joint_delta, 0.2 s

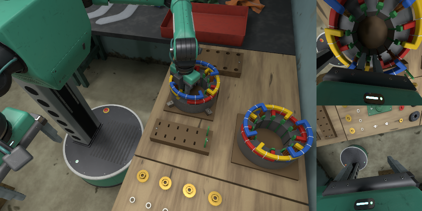R joints 10 123 5 127 -54 82 -147, 373 -397 361, 0 0 -100, 0 -100 0, 110. L joints 76 28 -84 102 -102 91 133, 554 74 96, -1 -1 -100, 87 -49 0, 21. Torso joints 585. Base. Camera 679 -437 729, -26 53 -81, 94 32 -9

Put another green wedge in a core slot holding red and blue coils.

L513500510505515514503500 B500500500
